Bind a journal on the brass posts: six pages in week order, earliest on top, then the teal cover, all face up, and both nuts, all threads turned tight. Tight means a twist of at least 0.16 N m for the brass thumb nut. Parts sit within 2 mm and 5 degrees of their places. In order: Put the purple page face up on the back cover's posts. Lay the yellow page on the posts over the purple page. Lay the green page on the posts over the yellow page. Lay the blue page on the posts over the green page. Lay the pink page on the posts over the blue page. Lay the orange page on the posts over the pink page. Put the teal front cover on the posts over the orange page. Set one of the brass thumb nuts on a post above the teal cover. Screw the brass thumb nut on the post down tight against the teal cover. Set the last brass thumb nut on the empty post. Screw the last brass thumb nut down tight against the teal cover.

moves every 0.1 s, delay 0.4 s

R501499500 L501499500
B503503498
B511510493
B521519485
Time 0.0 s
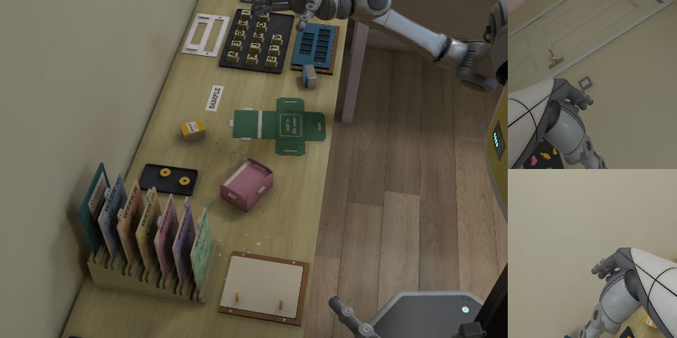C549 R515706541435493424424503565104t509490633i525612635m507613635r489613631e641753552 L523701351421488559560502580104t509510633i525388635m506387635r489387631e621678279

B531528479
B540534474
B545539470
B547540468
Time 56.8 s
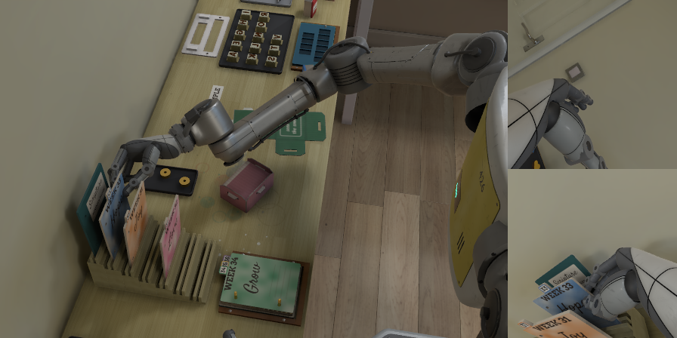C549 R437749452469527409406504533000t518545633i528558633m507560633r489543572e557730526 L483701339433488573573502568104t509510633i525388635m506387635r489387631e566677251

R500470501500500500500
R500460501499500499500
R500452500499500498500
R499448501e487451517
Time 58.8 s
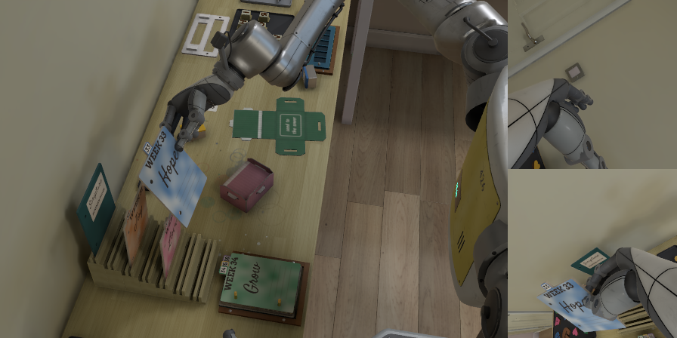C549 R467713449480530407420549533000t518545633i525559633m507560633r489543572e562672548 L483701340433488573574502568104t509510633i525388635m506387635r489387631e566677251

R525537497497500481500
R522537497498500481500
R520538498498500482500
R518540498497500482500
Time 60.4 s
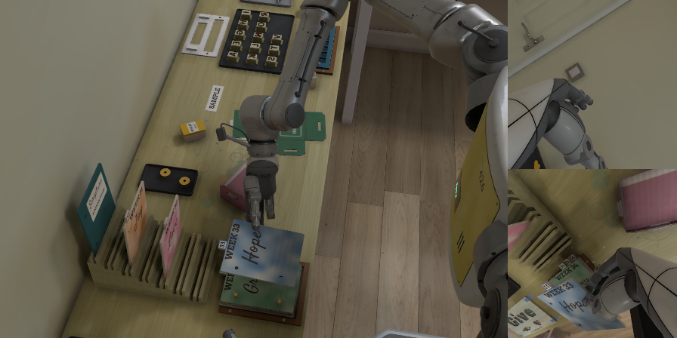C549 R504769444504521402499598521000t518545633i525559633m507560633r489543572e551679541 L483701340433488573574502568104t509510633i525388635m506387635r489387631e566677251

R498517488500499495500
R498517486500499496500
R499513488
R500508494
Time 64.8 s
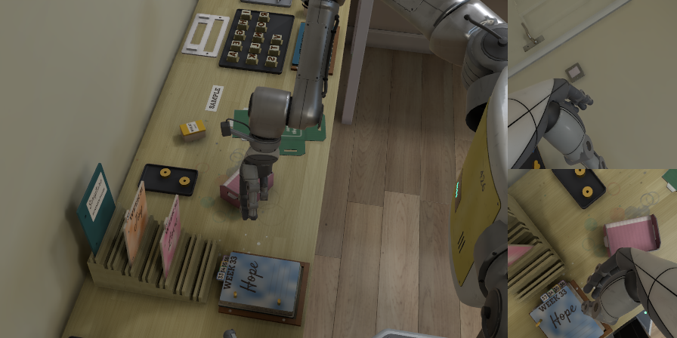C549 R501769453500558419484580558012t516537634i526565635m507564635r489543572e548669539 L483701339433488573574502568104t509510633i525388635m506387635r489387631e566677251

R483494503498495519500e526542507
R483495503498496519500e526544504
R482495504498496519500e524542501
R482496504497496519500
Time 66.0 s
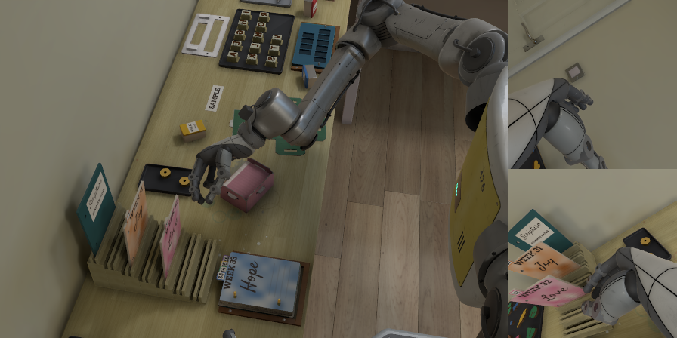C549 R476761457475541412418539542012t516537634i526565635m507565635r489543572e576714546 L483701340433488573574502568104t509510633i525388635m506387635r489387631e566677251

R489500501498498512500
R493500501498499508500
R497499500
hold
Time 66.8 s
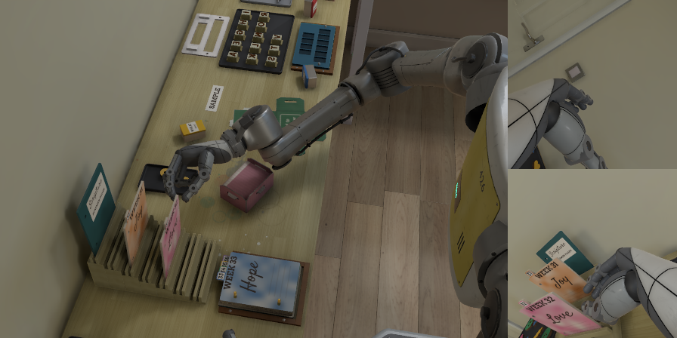C549 R464760458470527408406505532012t516537634i526565635m507565635r489543572e582738533 L483701339433488573574502568104t509510633i525388635m506387635r489387631e566677251

R504500491501500506500
R504500487501500506500
R502499484
R500499483500500502500
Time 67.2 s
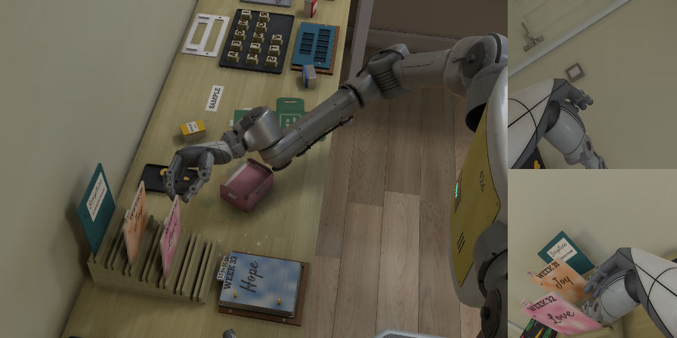C549 R464760457469526409406503533012t516537634i526565635m507565635r489543572e582739532 L483701340433488573573502568104t509510633i525388635m506387635r489387631e566677251

R499499485
R499499489
R500499494
R501499498
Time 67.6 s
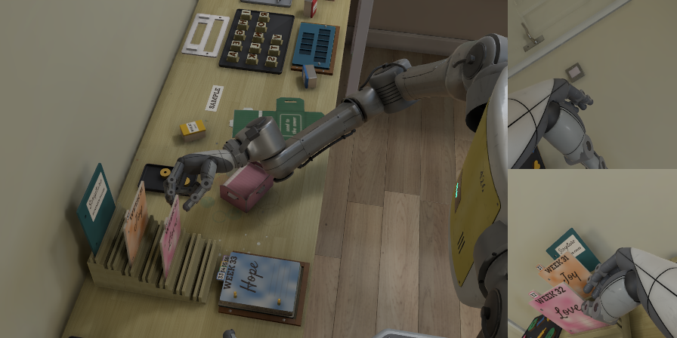C549 R465760452468526409406497533012t516537634i526565635m507565635r489543572e584746526 L483701339433488573573502568104t509510633i525388635m506387635r489387631e566677251

hold
hold
Rt504520495i497483493m499483491
Rt505526492
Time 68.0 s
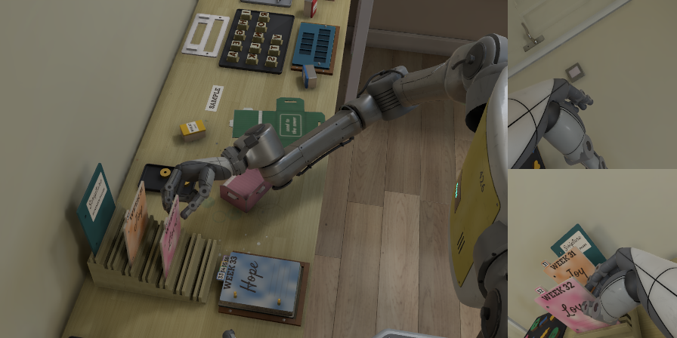C549 R464760447468526409406496533012t516537634i526565635m507565635r489543572e583748523 L483701339433488573573502568104t509510633i525388635m506387635r489387631e566677251

Rt504522492i497485493m499484490
Rt507535481i497483491m499484489
hold
Rm497485490
Rt507534482
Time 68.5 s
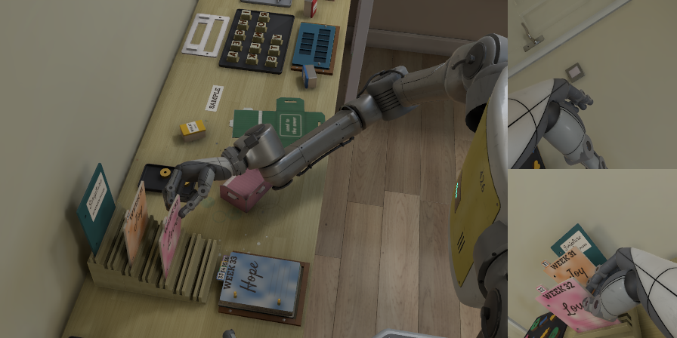C549 R464760447468525409406496533000t517542634i524558633m507557632r489543572e583748523 L483701339433488573573502568104t509510633i525388635m506387635r489387631e566677251

hold
hold
R501492501
R502484501
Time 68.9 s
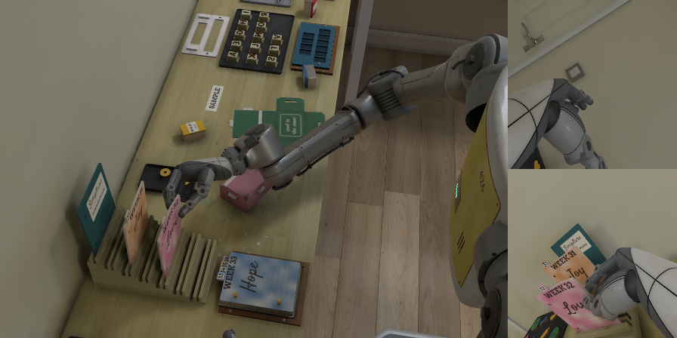C549 R464760447468525409405496532000t517543633i526557633m505557631r489543572e583748523 L483701339433488573573502568104t509510633i525388635m506387635r489387631e566677251

R503473500
R503466500500500499500
R504466500499500497500
R507473500499501493500e488468522
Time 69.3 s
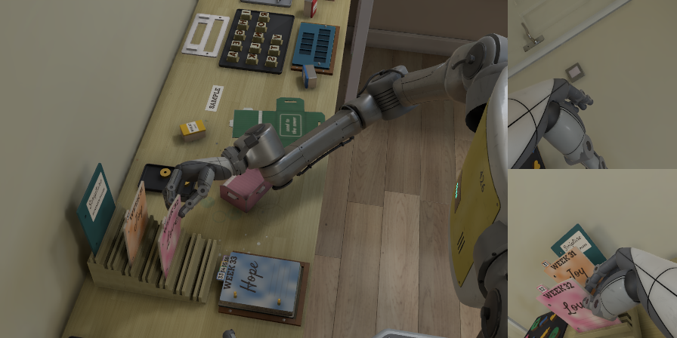C549 R464759447468525409406496533000t517543633i526557633m506557631r489543572e583748524 L483701339433488573573502568104t509510633i525388635m506387635r489387631e566677251

R510484500498501489500e488464523
R511493500497500486500e488463522
R512498499497500484500
R513499499497500483500
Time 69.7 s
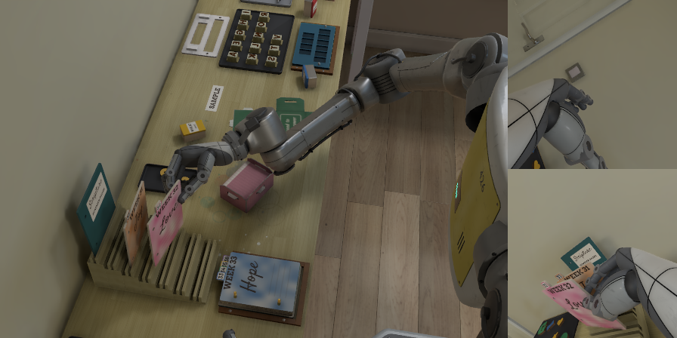C549 R465748447468526409406497533000t517543633i526557633m506557631r489543572e580740531 L483701339433488573574502568104t509510633i525388635m506387635r489387631e566677251

R514500500497500482500
R514500500497500482500
R514500500498500482500
R514501500498501482500
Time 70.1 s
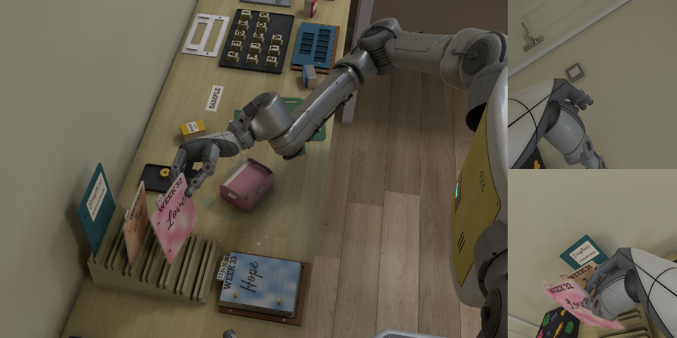C549 R469743447471528408407515534000t517543633i526557633m506557631r489543572e575725540 L483701339433488573573502568104t509510633i525388635m506387635r489387631e566677251

R514502500498501482500
R514504499497500482500
R515505499497500482500e486464503
R515507500498500482500e487467502
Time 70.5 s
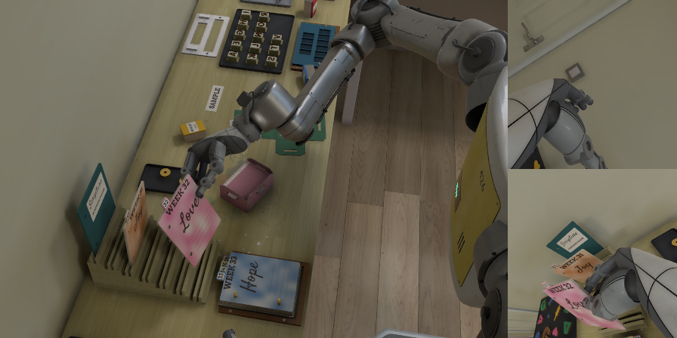C549 R474743447478530407415540533000t517543633i526557633m506557631r489543572e571710545 L483701339433488573573502568104t509510633i525388635m506387635r489387631e566677251

R516509500498500482500e487470500
R517512499497500482500e487475498
R517514498497500482500e487478497
R517516499497500482500e488484496
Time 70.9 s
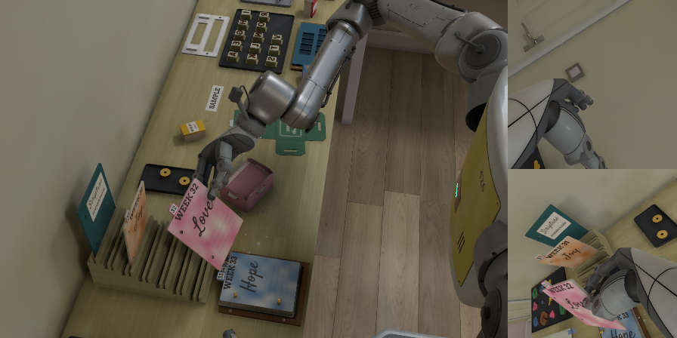C549 R480745446485530406429562532000t517543633i526557633m506557631r489543572e567697548 L483701340433488573573502568104t509510633i525388635m506387635r489387631e566677251

R518518499498500482500e487486495
R519520499498500482500e488491495
R519522498497500482500e488497494
R519523498497500482500e487500493
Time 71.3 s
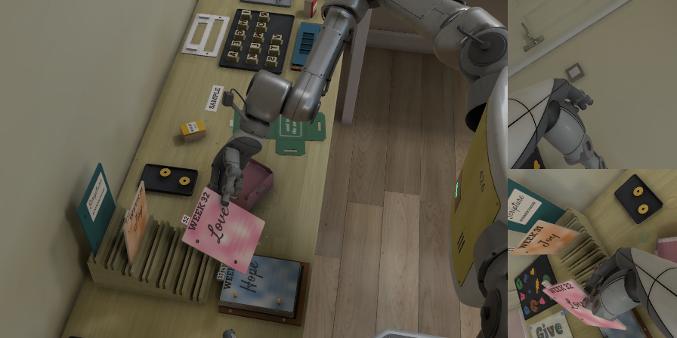C549 R488750446493529405451582529000t517543633i526557633m506557631r489543572e563687548 L483701340433488573573502568104t509510633i525388635m506387635r489387631e566677251

R518522499498500483500e490505494
R517520500499500485500e493509495
R513515499499500489500e495509496
R509510500499500493500e496506497
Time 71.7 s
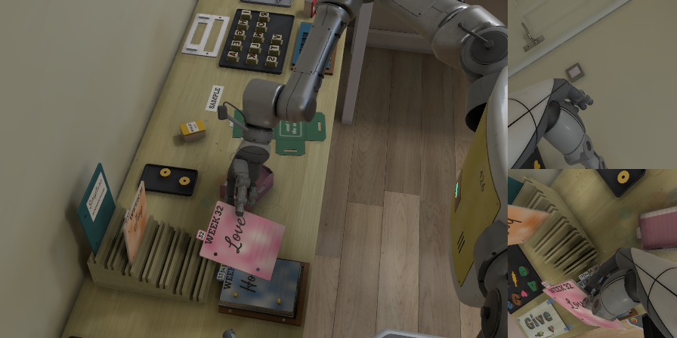C549 R496759445499525403474593525000t517543633i526557633m506557631r489543572e559684546 L483701339433488573573502568104t509510633i525388635m506387635r489387631e566677251

R505505500499500496500
hold
hold
hold
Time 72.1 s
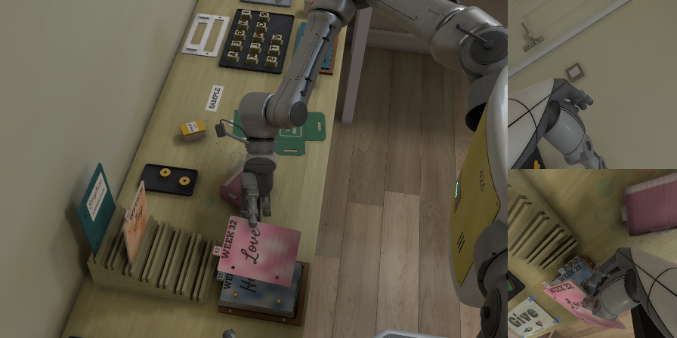C549 R502768445504522403495597522000t517543633i526557633m506557631r489543572e556686544 L483701339433488573573502568104t509510633i525388635m506387635r489387631e566677251

R501502499499500500500
R500505497497500499500
R500509494495499497500
R499511492494499497500
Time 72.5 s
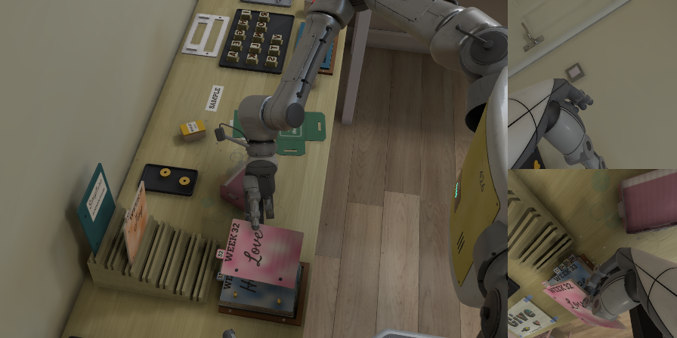C549 R503769445504521402499598521000t517543633i526557633m506557631r489543572e556687543 L483701339433488573573502568104t509510633i525388635m506387635r489387631e566677251

R499512489495499498500
R498511488496500499500
R499509491
R500507495500500500500
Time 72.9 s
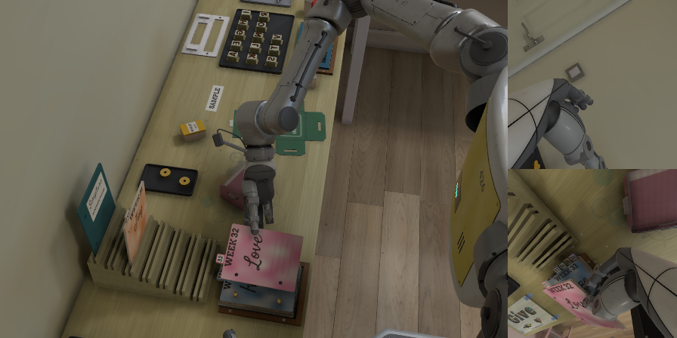C549 R503771443505517402501598517000t517543633i526557633m506557631r489543572e555691542 L483701339433488573573502568104t509510633i525388635m506387635r489387631e566677251

R501506498
R501505500
R501504500
R501503499
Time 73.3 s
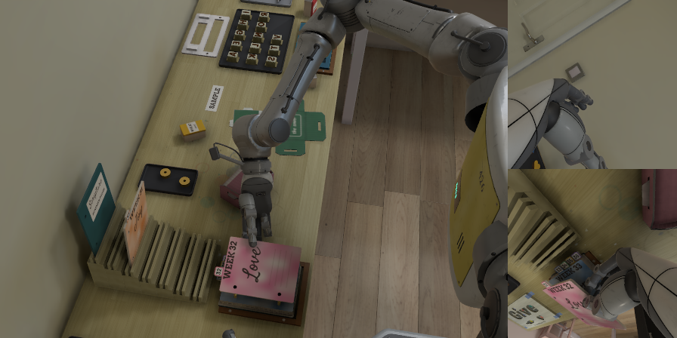C549 R502776438506511401503599511000t517543633i526557633m506557631r489543572e553698540 L483701339433488573573502568104t509510633i525388635m506387635r489387631e566677251

R500502499
R500502499
R501501499
R503501501
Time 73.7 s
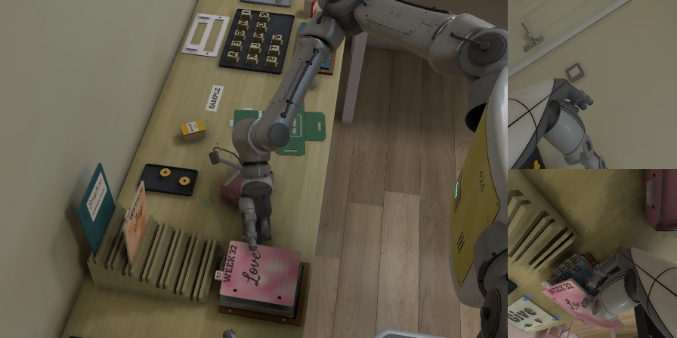C549 R502778438507512401503599512000t517543633i526557633m506557631r489543572e552699539 L483701339433488573573502568104t509510633i525388635m506387635r489387631e566677251

R502501502
R501501502
R500501501
R500501501501500500500
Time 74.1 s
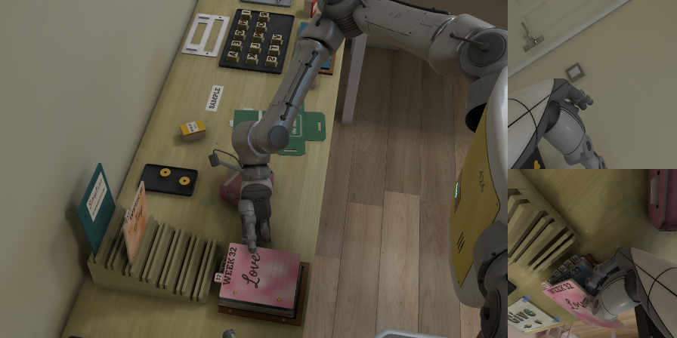C549 R502779437507512401503599512000t517543633i526557633m506557631r489543572e552700538 L483701339433488573573502568104t509510633i525388635m506387635r489387631e566677251

R500500500505500499500
R500499500511500498500
R501500499515500497500e478475490
R501500499517500497500
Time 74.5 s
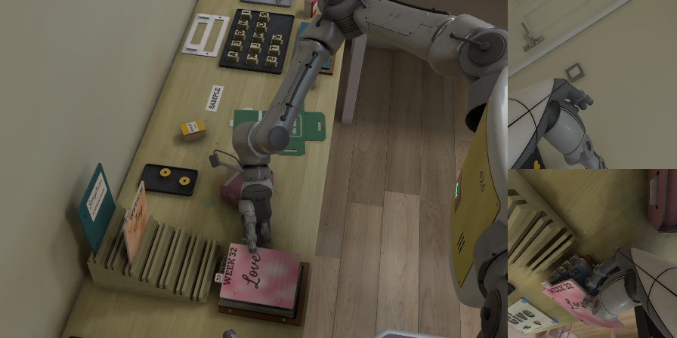C549 R502780438507512401503599512000t517543633i526557633m506557631r489543572e552701538 L483701339433488573573502568104t509510633i525388635m506387635r489387631e566677251

R501500499518500497500
R501500500517500497500
R501500500511500498500
R501500501
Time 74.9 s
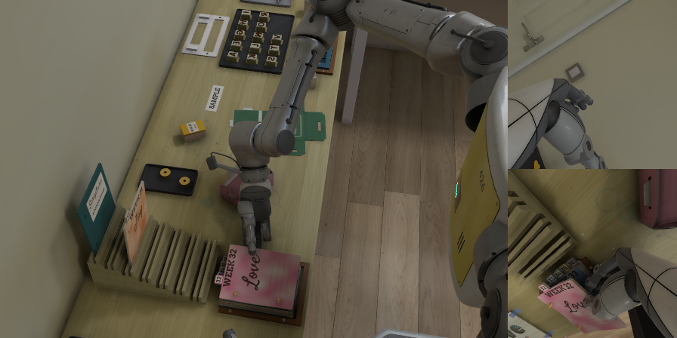C549 R502781438507525403506597525000t517543633i526557633m506557631r489543572e547694536 L483701340433488573573502568104t509510633i525388635m506387635r489387631e566677251

hold
hold
Rt505527488i496488494m500488493
R501499503t502509497i499496498m500496498
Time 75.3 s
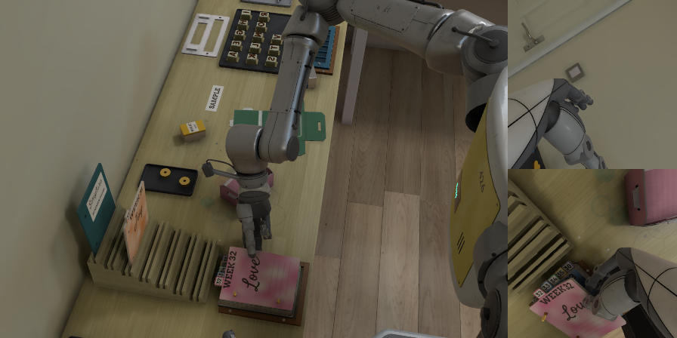C549 R502782437508545411509588546000t517543633i526557633m506557631r489543572e539687531 L483701339433488573573502568104t509510633i525388635m506387635r489387631e566677251

R502499506502500500500t500499500i501500500m499500500
R503498509504500500500i501500500m499500500
R503496514506500499500i500501500m499500499
R504494518507500500500t500501499m500500499
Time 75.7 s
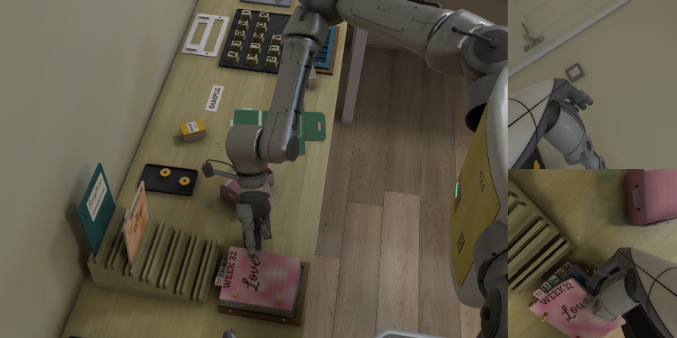C549 R502782437509546411509588546000t517543633i526557633m507557631r489543572e539687531 L483701339433488573573502568104t509510633i525388635m506387635r489387631e566677251

R505486521506499504500i500502500e508482509
R505477522504498508500t499496500i500504501m500503502e515477515
R501472521501496513500t499496501i500504502m501504503
R496473518500496517500t499496501i499503502m501504503
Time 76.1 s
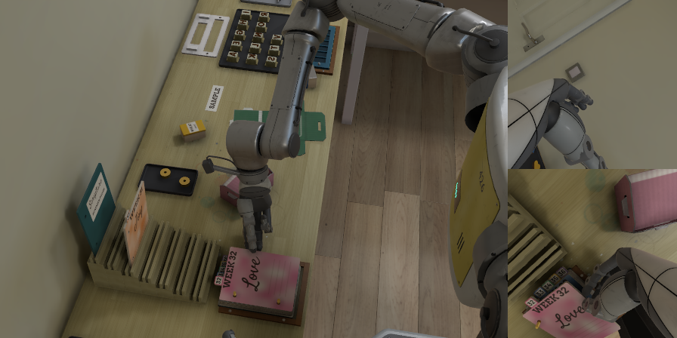C549 R502782442509551415510585552001t517541634i527558633m506558632r489543572e539685531 L483701339433488573574502568104t509510633i525388635m506387635r489387631e566677251

R488477513499496519500i499502502m501503502
R483483509499496518500m500502501
R479487506499495518500i500501500
R478488505499496519500m500501500
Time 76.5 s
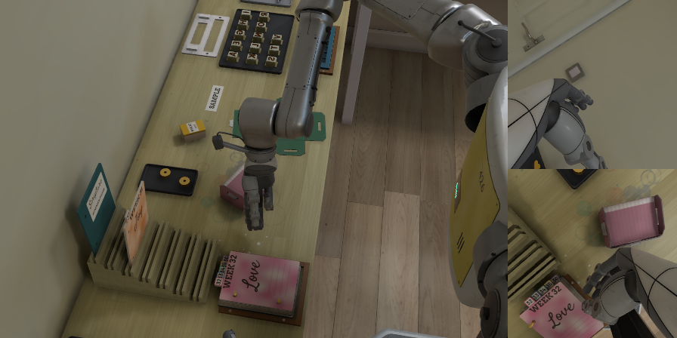C549 R503774450505556417499583556007t517538634i527562634m506561633r489543572e546677538 L483701339433488573574502568104t509510633i525388635m506387635r489387631e566677251

R478489505499496519500
R478489505499496519500
R478490505499496519500e517528507
R478491505499496520500e520537506
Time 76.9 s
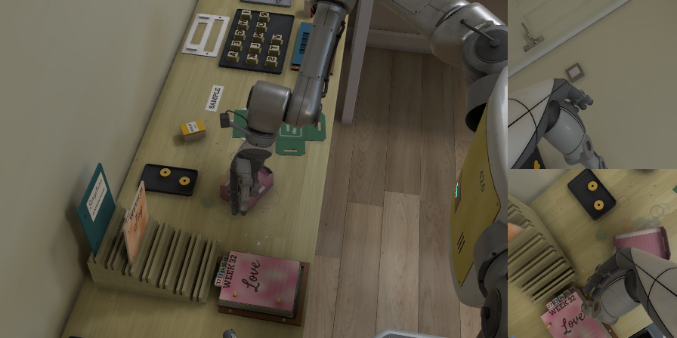C549 R494765454495555417470578554012t516536634i526564635m507564635r489543572e554677543 L483701339433488573574502568104t509510633i525388635m506387635r489387631e566677251

R478492505499496520500e518538503
R477492505499496519500e517538501
R477493504498496519500
R477493504498497519500
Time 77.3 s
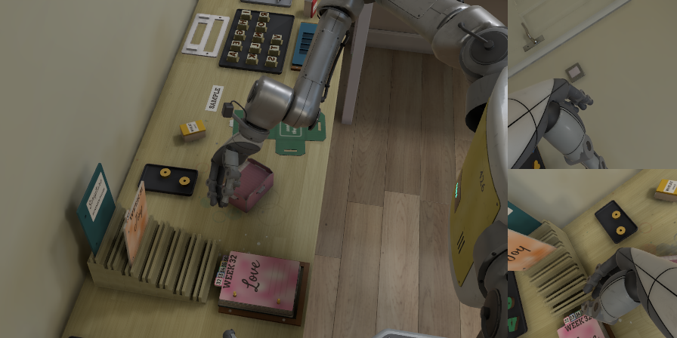C549 R485761456487553416449569551012t516536634i526564635m507565635r489543572e560684546 L483701339433488573574502568104t509510633i525388635m506387635r489387631e566677251

R477494503499497520500
R477495503499496520500
R477496503498496519500
R476496503498496519500
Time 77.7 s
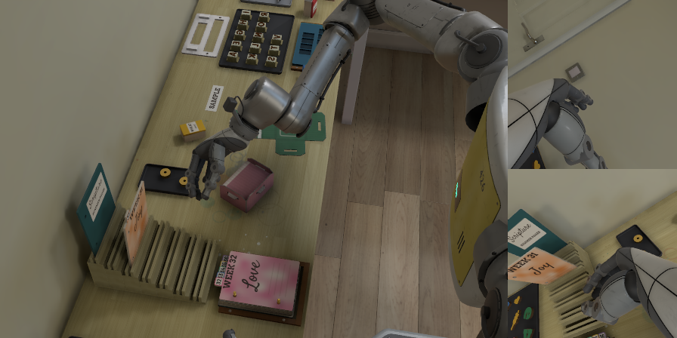C549 R475758458479547414429553547012t516536634i526564635m507565635r489543572e567698547 L483701340433488573574502568104t509510633i525388635m506387635r489387631e566677251

R476497504499497519500
R477497504499497519500
R478497503498497518500
R481497502498497516500
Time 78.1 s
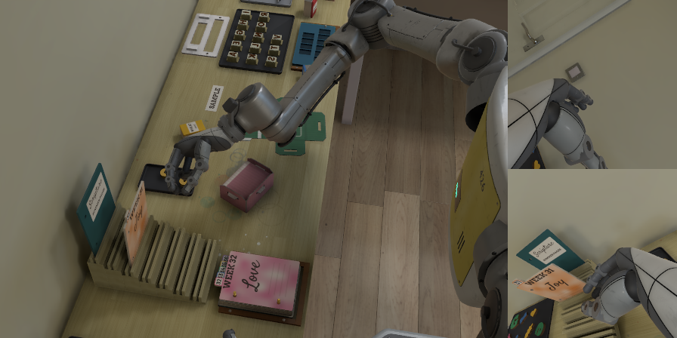C549 R463755459472538412413529540012t516536634i526564635m507565635r489543572e570712544 L483701340433488573574502568104t509510633i525388635m506387635r489387631e566677251

R486498502499498513500
R491499502499499509500
R496499501
R499499501
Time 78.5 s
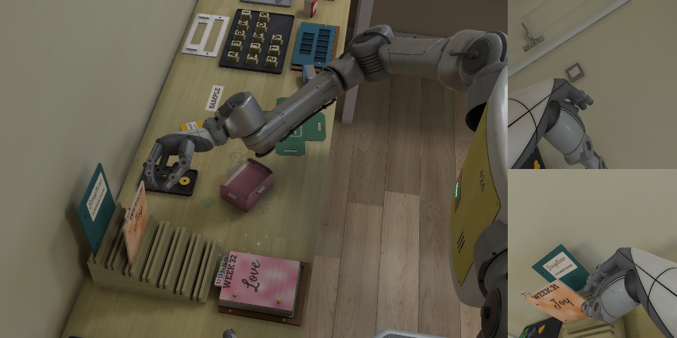C549 R453753460469530410406505534012t516536634i526564635m507565635r489543572e572729535 L483701340433488573574502568104t509510633i525388635m506387635r489387631e566677251

hold
hold
R500500494
R499500488
